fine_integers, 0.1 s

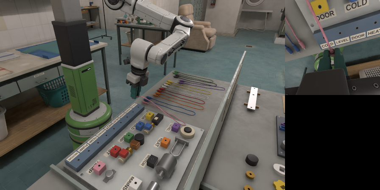R 593 -243 117, -20 3 -98, -13 -99 -1, 11. Base. Camera 1000 -837 535, -45 73 -50, 85 52 -1
59253,-24311,11727,-31006,2045,3100,1119,0,0,0

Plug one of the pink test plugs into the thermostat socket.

59105,-28145,11716,-31227,2604,604,0,3,2,-5
